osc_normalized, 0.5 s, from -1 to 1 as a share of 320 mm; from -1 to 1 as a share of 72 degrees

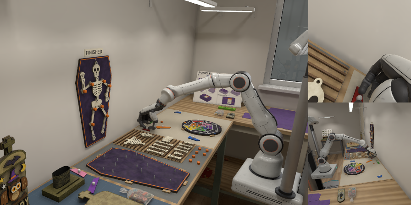R 773 116 5, -1 1 -100, 100 3 -1, 5, tips 24 47 154, 25 86 156, 9 61 105, -14 57 94, -30 56 85. Base. Camera -105 1407 641, 52 -81 -28, -83 -56 5

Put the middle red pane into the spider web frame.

[0.000, 0.000, -0.009, 0.000, 0.000, 0.000, 1.00, 0.001, 0.010, -0.004, 0.002, -0.009, -0.003, 0.000, -0.001, -0.019, 0.000, 0.001, -0.016, 0.001, 0.003, -0.015, 0.000, 0.000, 0.000]
